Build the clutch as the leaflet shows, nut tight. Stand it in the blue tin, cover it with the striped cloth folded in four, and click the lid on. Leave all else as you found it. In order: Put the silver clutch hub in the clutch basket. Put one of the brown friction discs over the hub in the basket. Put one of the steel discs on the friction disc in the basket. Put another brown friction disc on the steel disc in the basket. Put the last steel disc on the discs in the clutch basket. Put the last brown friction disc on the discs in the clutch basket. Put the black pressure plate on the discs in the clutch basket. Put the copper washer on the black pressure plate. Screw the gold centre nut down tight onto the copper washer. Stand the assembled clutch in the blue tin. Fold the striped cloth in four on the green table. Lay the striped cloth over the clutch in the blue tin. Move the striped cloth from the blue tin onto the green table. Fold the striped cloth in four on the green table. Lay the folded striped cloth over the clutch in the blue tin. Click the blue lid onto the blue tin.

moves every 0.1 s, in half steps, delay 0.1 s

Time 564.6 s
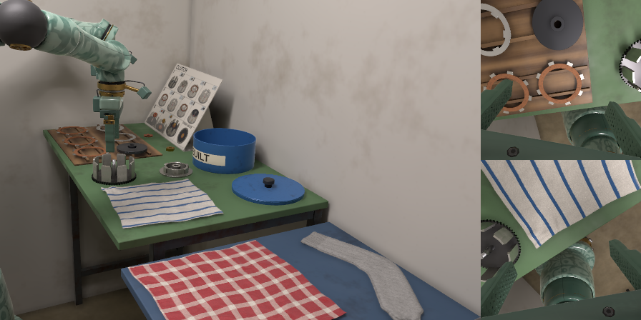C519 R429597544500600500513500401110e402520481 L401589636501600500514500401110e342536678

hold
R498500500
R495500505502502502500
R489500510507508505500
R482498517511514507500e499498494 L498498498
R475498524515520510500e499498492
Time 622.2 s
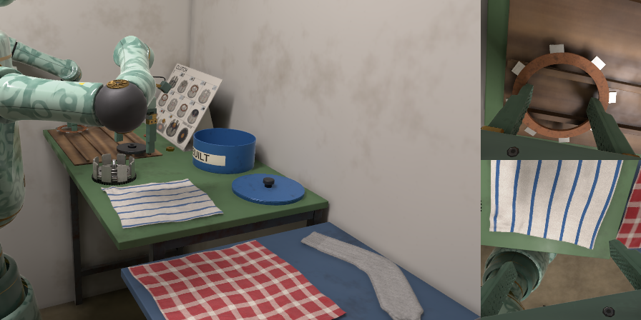C519 R445592529500600500577500436110e453551459 L354629691501600500550499413065e293548661

L549474425500512502500
L557482412500514500500
L558486406500514500500
L558486406498514500500
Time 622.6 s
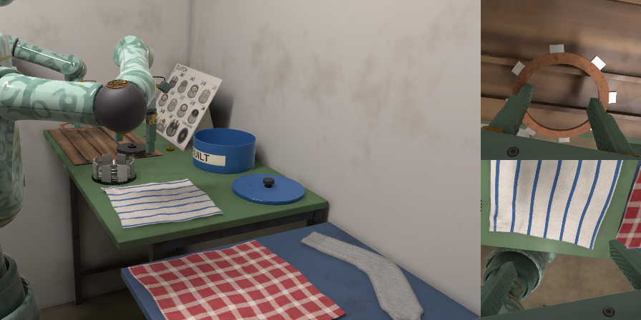C519 R445592529500600500577500436110e453551459 L366624673501600501541500409065e296550662

L558486406498514500500
L560486407498516500500
L560486407500516500500e561538520
L560486405500514500500e573536519
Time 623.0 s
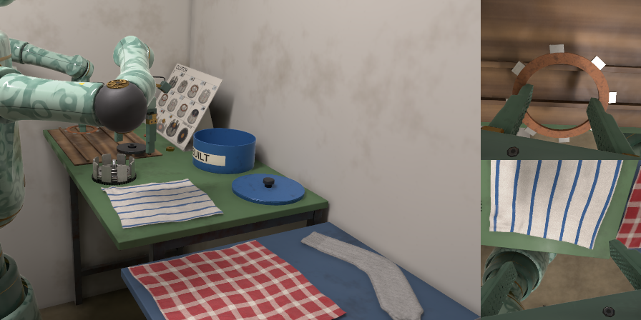C519 R445592529500600500577500436110e453551459 L378621653501600500531500405065e306557666

L558486406500514498500e583532515
L558486406498514500500
L558486407498516500500
L560486407498516500500
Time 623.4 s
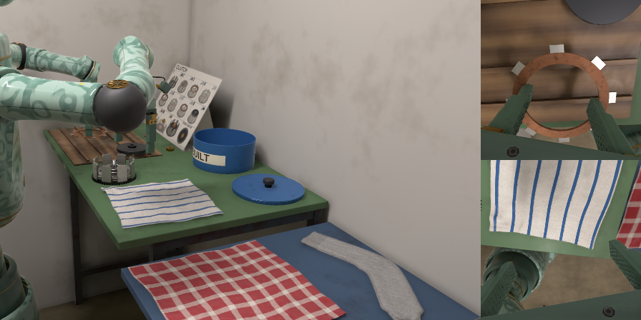C519 R445592529500600500577500436110e453551459 L388619636500600500522500402065e326564668

L558486407500514500500
L558486406500514498500
L558490406498514498500
L558494406498516500500
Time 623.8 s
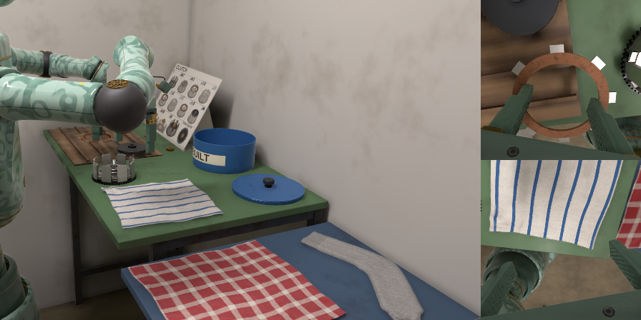C519 R445592529500600500577500436110e453551459 L400616617501600501511500401065e349568665

L558500407500516500500
L558506407500514498500
L555510412498512498500e589520442
L548510421498512498500e573522444
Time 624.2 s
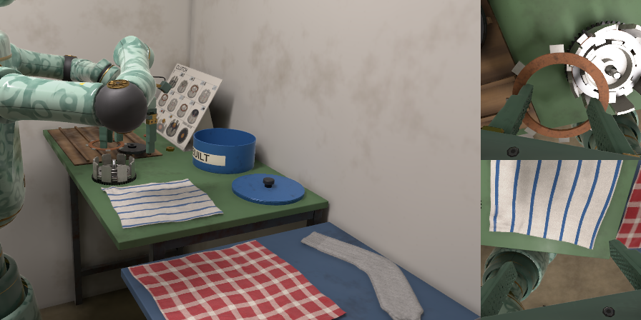C519 R445592529500600500577500436110e453551459 L414617595500600501500501400065e371569654

L535508443498510498500
L522506465
L510504485500502500500
hold
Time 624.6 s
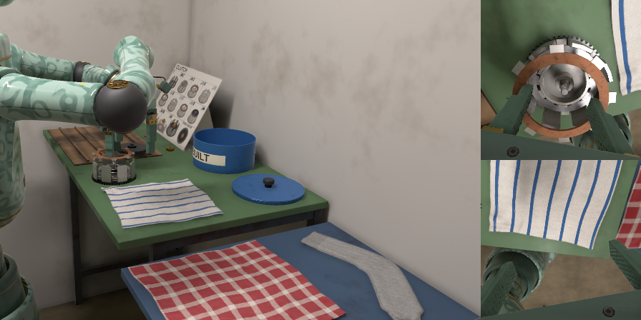C519 R445592529500600500577500436110e453551459 L419618587501600500495500400065e379571647

hold
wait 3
L498498500
hold
L498498502
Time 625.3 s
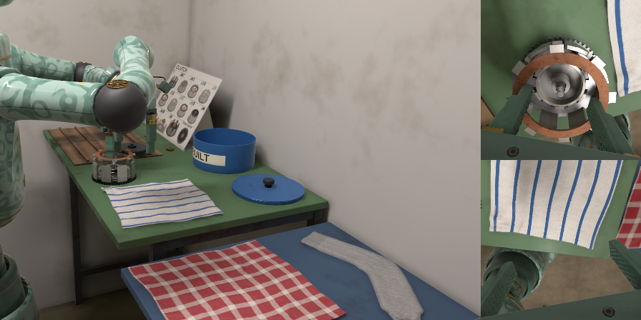C519 R445592529500600500577500436110e453551459 L419618587501600500495500400065e379571647

hold
hold
L498508498
L498518498
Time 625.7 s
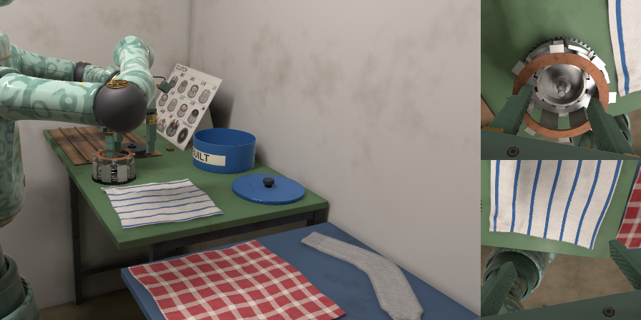C519 R445592529500600500577500436110e453551459 L419618587501600500495500400065e379572647

L498524498
L500528500
L500530498
L500528498
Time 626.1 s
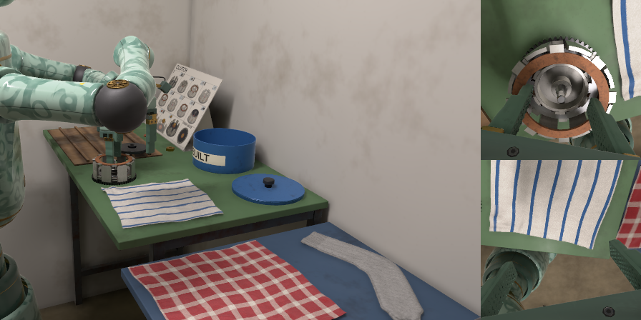C519 R445592529500600500577500436110e453551459 L419624587500600500495500400065e378576646

L498522500
L498514500
hold
hold
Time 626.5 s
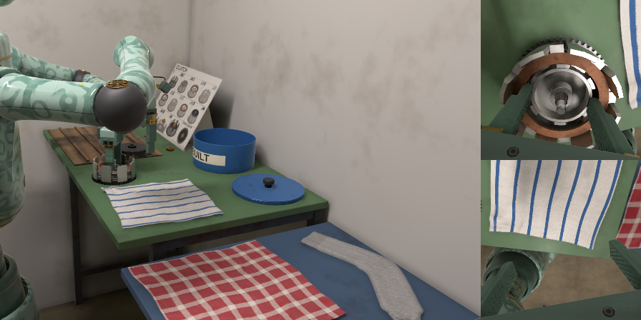C519 R445592529500600500577500436110e453551459 L419628587501600500495500400065e377578646

hold
L500498500500502500492
hold
hold
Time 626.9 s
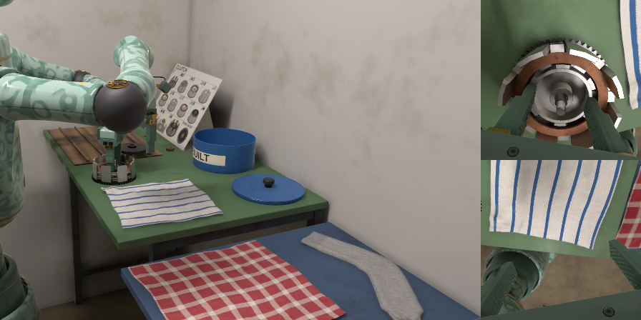C519 R445592529500600500577500436110e453551459 L419628587500600500494500400057e377578646

hold
L498494500
L498482500e500494502
L499462504500498500487
L500442514500496498500
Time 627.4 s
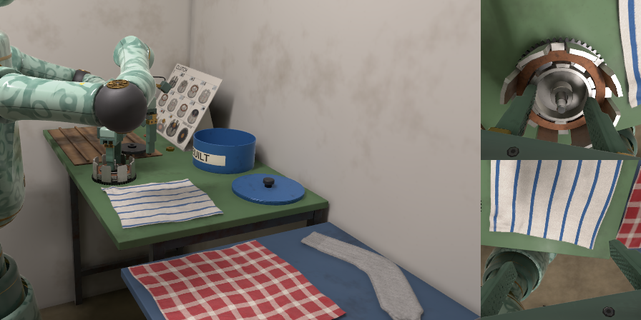C519 R445592529500600500577500436110e453551459 L419626587501600500494500400057e377576647

L499442540500492500500
L500462575500488500500
L501482599500484500500e442488546
L500492607500482500500e437498541
